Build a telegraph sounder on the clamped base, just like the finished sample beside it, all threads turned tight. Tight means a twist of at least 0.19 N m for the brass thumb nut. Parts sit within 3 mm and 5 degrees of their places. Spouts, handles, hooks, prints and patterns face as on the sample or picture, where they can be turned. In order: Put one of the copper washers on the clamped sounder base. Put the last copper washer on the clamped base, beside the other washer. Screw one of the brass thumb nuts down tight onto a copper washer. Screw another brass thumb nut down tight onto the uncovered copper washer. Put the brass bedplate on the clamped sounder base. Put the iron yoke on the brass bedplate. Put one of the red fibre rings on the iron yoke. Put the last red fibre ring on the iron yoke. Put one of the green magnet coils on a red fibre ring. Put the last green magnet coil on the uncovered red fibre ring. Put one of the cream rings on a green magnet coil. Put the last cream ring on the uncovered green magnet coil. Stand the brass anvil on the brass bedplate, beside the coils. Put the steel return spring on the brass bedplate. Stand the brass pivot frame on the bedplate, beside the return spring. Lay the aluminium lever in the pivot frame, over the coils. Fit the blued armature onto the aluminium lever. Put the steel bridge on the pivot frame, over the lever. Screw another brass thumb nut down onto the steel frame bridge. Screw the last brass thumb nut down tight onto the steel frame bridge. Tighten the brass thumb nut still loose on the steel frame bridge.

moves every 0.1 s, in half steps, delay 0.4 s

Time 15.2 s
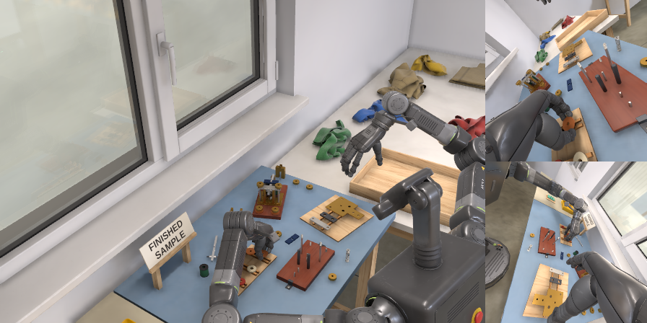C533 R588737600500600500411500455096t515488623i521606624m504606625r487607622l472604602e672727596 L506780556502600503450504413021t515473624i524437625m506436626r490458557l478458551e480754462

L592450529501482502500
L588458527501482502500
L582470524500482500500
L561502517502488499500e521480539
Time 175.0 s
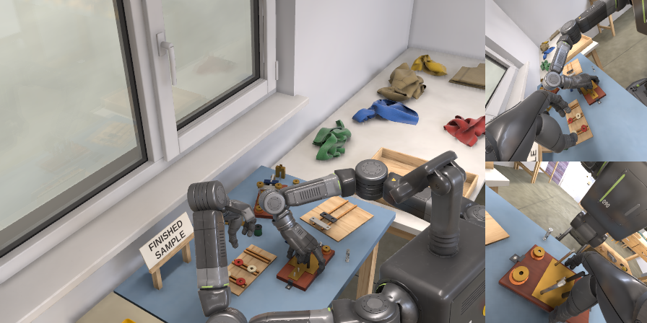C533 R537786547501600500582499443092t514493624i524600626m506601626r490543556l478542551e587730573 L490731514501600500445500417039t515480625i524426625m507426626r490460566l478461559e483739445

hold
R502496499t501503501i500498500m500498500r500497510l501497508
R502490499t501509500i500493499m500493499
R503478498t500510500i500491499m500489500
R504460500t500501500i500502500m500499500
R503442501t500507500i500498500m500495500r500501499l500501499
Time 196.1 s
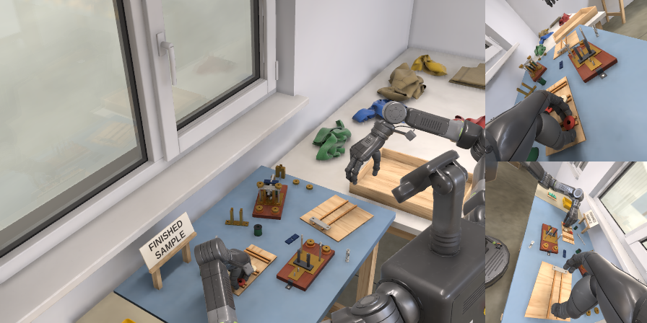C533 R588745600500600500411500455069t515505625i524588625m506589625r490540566l478539559e679715592 L487787530501600503450503414023t515473625i524435626m507436626r490460566l478461559e489764439

Lt501485496r500500497
Lr500500497l501499498
Ll501499498
Lt501491498i499506499m500505498r500500497l500500498
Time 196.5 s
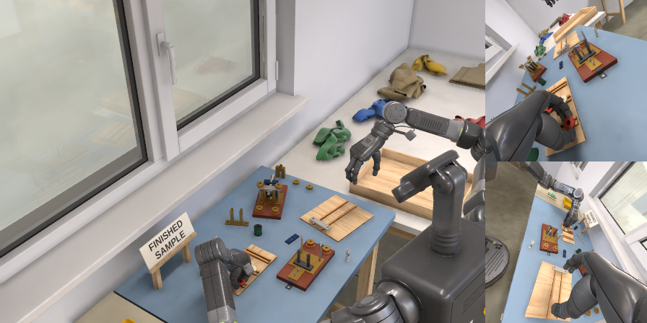C533 R588745600500600500411500455069t515505625i524588625m506589625r490540566l478539559e679715591 L488787530501600503450503414021t515472624i524436625m506437625r490460564l479461558e489764439

Lr500500497l500500498
Ll500500498
L501492497r500499498l500499498
L501482497
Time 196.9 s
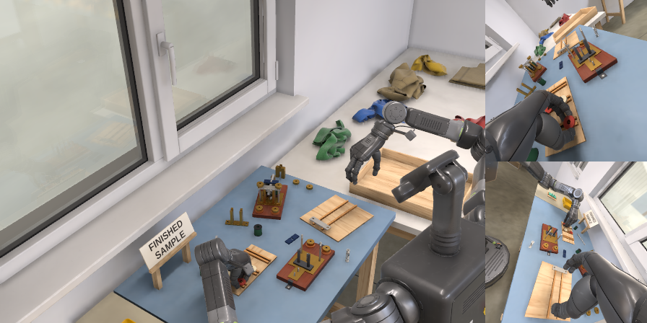C533 R588745600500600500411500455069t515505625i524588625m506589625r490540566l478539559e679715591 L488787530501600503450503414020t515471624i524435625m506437625r490460560l479460555e489764439

L502466499
L508454502502496499500m500504499r499499499l500499499
L527450510502486499500
L546456515500474500500
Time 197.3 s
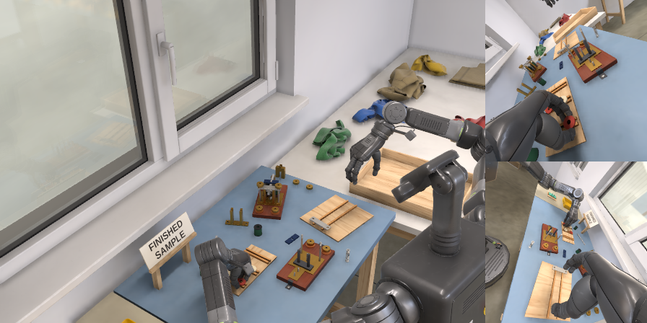C533 R588745600500600500411500455069t515505625i524588625m506589625r490540566l478539559e679715591 L488785530501600503450503414020t515471624i524436626m506437625r491459558l479459552e489763439

L559466521500466500500r500499499
L565476524500464500500
L565480524500462500500t501489497i499506498m500505498r500499499
L567482523500462500500t501488497i499507498m500506498
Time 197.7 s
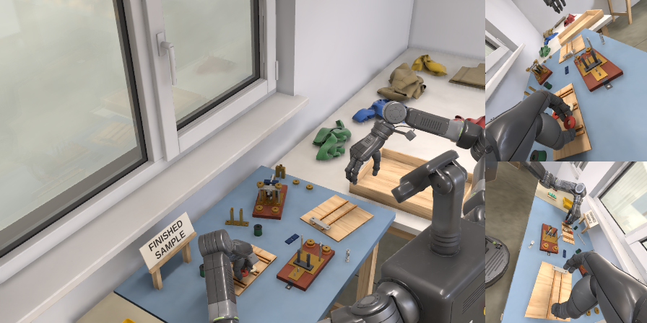C533 R588745600500600500411500455069t515505625i524588625m506589625r490540566l478539559e679715591 L492777532501600503459504409020t515471624i524436626m506437625r490458557l478458551e488761440

L567482523502462499500t501486496i499508497
L565482524502462499500
L565480524500462500500r500499500
L567480523500462500500
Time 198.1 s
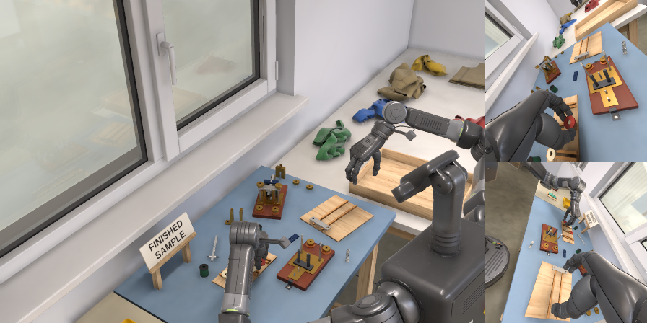C533 R588745600500600500411500455069t515505625i524588625m506589625r490540566l478539559e679715591 L506773538500600503484503401020t515471624i524436625m506437625r490458556l478458551e488761445

L567482523500462500500
L562484522499464498500
L552494518499470498500
L540506513500476500500
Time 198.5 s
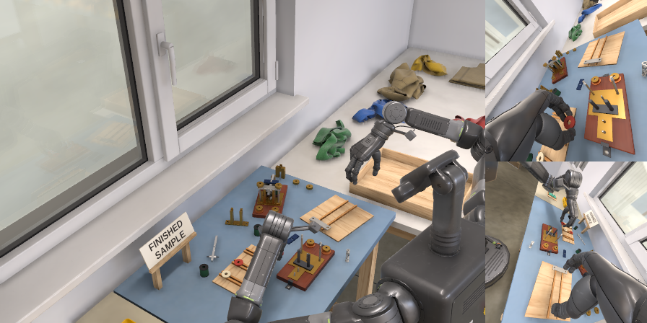C533 R588745600500600500411500455069t515505625i524588625m506589625r490540566l478539559e679715591 L520769543499600504512504401020t515471624i524436625m506438625r490457556l478458551e489761457

L522516506t501489497i499506498m500505498
L508518498500496500500t501491498i499505499m500504499
L500514496
hold
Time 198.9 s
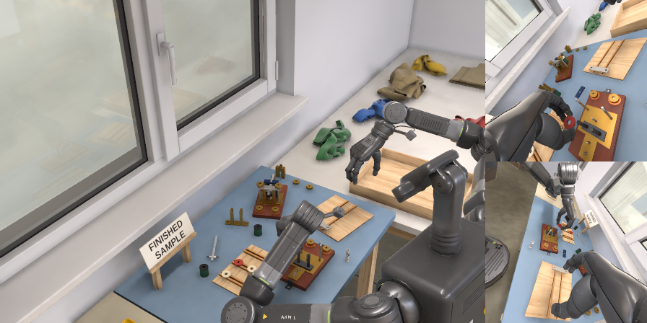C533 R588745600500600500411500455069t515505625i524588625m506589625r490540566l478539559e679715591 L531768547498600503534503406020t515471624i524436625m506438625r490457556l478458551e493760472

Lm500504498
hold
hold
hold
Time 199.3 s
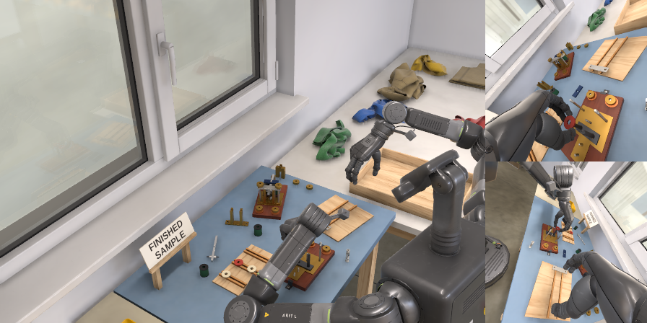C533 R588745600500600500411500455069t515505625i524588625m506589625r490540566l478539559e679715591 L532771547498600503535503406020t515471624i524436625m506437626r490457556l478458551e494762472

hold
hold
hold
hold
